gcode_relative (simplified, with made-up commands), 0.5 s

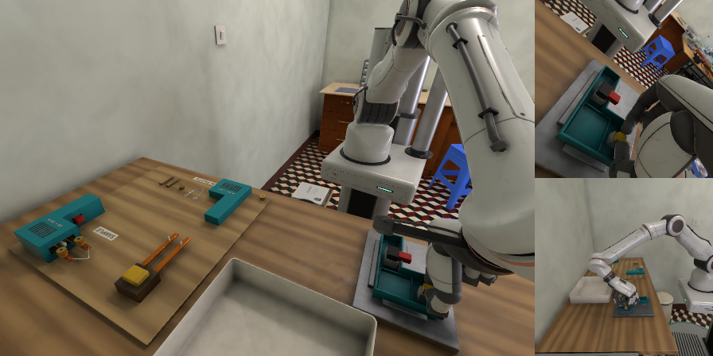R 536 257 38, 1 9 -100, -100 -9 -2, 4, tips 24 48 154, 26 83 157, 9 64 89, -15 61 79, -31 60 72. Base. Camera 925 174 433, -71 -48 -51, -57 82 0

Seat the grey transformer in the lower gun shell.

G91 G1 X0.2 Y0.4 Z-0.1 A0.0 B0.0 C0.0 S10.2
M100 (thumb) 0.0 -1.6 -0.1
M100 (index) -0.5 4.0 0.0
M100 (middle) -0.5 -2.1 14.0
M100 (ring) 0.5 -4.0 11.5
M100 (little) -0.5 -3.2 7.7
